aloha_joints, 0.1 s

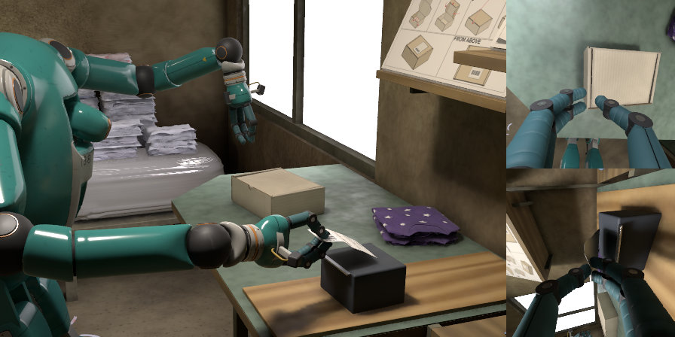R joints 19 59 -11 88 -54 21 -66, 598 -373 136, 86 48 -18, -18 -4 -98, 0, tips 0 -6 144, 12 6 146, -12 6 146. L joints 59 60 -28 97 -106 97 -28, 531 280 168, 20 -14 -97, 37 -90 21, 12, tips 0 15 146, 12 -14 147, -12 -14 147. Torso joints 474. Base. Camera 371 -1433 571, 10 96 -27, 99 -10 0
[1.035, 1.040, -0.492, 1.685, -1.846, 1.685, -0.486, 0.10, 0.000, 0.015, 0.146, 0.012, -0.014, 0.147, -0.012, -0.014, 0.147, 0.338, 1.028, -0.185, 1.537, -0.945, 0.370, -1.148, 0.00, 0.000, -0.006, 0.144, 0.012, 0.006, 0.146, -0.012, 0.006, 0.146, 0.474, 0.000, 0.000, 0.000]

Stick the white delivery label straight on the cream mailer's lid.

[1.058, 1.029, -0.502, 1.610, -1.858, 1.670, -0.532, 0.09, 0.000, 0.015, 0.146, 0.012, -0.014, 0.147, -0.012, -0.014, 0.147, 0.343, 1.188, -0.325, 1.724, -0.982, 0.182, -0.955, 0.00, 0.000, 0.007, 0.138, 0.012, -0.003, 0.142, -0.012, -0.005, 0.141, 0.474, 0.000, 0.000, 0.000]
